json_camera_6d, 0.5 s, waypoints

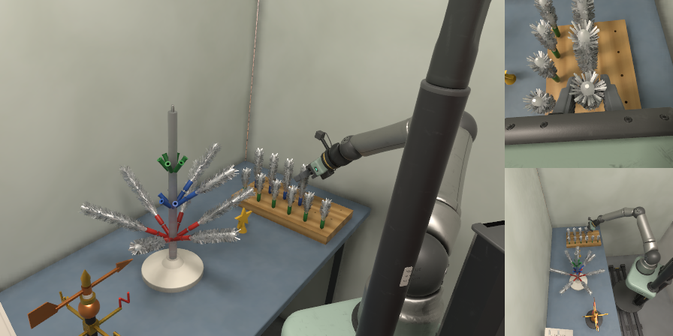R 165 27 1480, -64 40 66, 57 -33 75, 31. Base. Camera 787, 8 -89 -45
{"arm": {"position": [0.165, 0.027, 1.480], "rotation": [-0.518, -0.855, 0.020, 0.573, -0.329, 0.751], "gripper": 0.031}, "base": [0.000, 0.000, 0.000]}

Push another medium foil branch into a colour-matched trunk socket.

{"arm": {"position": [0.168, -0.017, 1.456], "rotation": [-0.518, -0.855, 0.021, 0.573, -0.329, 0.751], "gripper": 0.027}, "base": [0.000, 0.000, 0.000]}
